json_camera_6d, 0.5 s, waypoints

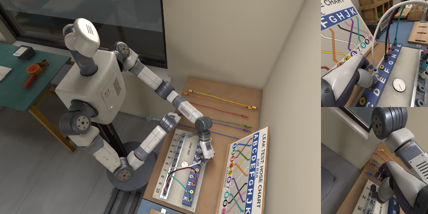R 60 110 1260, 5 58 81, 29 -79 54, 13, tips 17 27 106, 17 67 108, 7 43 74, -10 40 66, -21 39 59. L 215 303 1171, -27 72 64, -51 -67 54, 0, tips 21 -41 122, 15 -62 126, 7 -45 62, -10 -43 56, -22 -42 51. Base. Camera 1203, -8 -58 -81
{"right": {"position": [0.060, 0.110, 1.260], "rotation": [-0.954, -0.213, 0.209, 0.294, -0.787, 0.543], "gripper": 0.013, "thumb": [0.017, 0.027, 0.106], "index": [0.017, 0.067, 0.108], "middle": [0.007, 0.043, 0.074], "ring": [-0.010, 0.040, 0.066], "little": [-0.021, 0.039, 0.059]}, "left": {"position": [0.215, 0.303, 1.171], "rotation": [-0.818, 0.177, -0.548, -0.507, -0.672, 0.540], "gripper": 0.000, "thumb": [0.021, -0.041, 0.122], "index": [0.015, -0.062, 0.126], "middle": [0.007, -0.045, 0.062], "ring": [-0.010, -0.043, 0.056], "little": [-0.022, -0.042, 0.051]}, "base": [0.000, 0.000, 0.000]}

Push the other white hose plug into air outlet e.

{"right": {"position": [0.061, 0.111, 1.260], "rotation": [-0.954, -0.214, 0.208, 0.294, -0.787, 0.542], "gripper": 0.013, "thumb": [0.017, 0.027, 0.106], "index": [0.017, 0.067, 0.108], "middle": [0.006, 0.043, 0.074], "ring": [-0.010, 0.040, 0.066], "little": [-0.021, 0.039, 0.058]}, "left": {"position": [0.215, 0.306, 1.174], "rotation": [-0.816, 0.181, -0.549, -0.509, -0.675, 0.534], "gripper": 0.000, "thumb": [0.021, -0.041, 0.123], "index": [0.016, -0.060, 0.126], "middle": [0.007, -0.045, 0.062], "ring": [-0.010, -0.044, 0.056], "little": [-0.022, -0.042, 0.051]}, "base": [0.000, 0.000, 0.000]}
